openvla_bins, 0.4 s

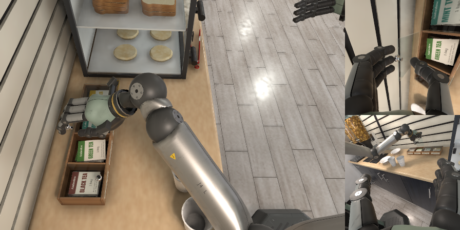R 407 -259 758, -79 55 -26, -58 -52 63, 126, tips 0 -75 145, 23 74 147, 0 74 147, -23 74 147. L -236 30 679, -80 33 50, 60 53 61, 31, tips 0 25 145, 23 -23 146, 0 -24 147, -23 -23 147. Camera 1630, 6 -60 -80

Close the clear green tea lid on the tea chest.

128 128 128 128 128 128 255 128 128 128 128 128 128 128 128 128 128 128 128 152 136 141 128 131 132 99 128 136 128 128 121 128 128 119 128 128 120 128
